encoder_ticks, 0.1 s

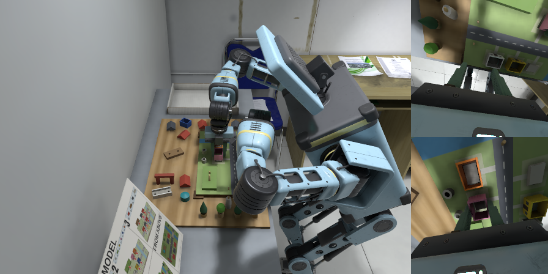R joints 139 24 -105 107 -77 78 -10, 464 -65 64, 0 0 -100, -100 0 0, 35. L joints 136 29 -86 131 107 -90 103, 334 83 121, 0 0 -100, 1 -100 0, 55. Torso joints 331. Base. Camera 473 1008 952, 3 -80 -60, -100 -3 -1
3630,2316,855,3264,1168,2936,1931,35,3595,2382,1075,3541,3260,1019,3218,55,331,0,0,2048

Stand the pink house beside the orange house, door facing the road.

3629,2315,854,3264,1167,2935,1932,30,3595,2382,1075,3541,3260,1019,3218,55,331,0,0,2048
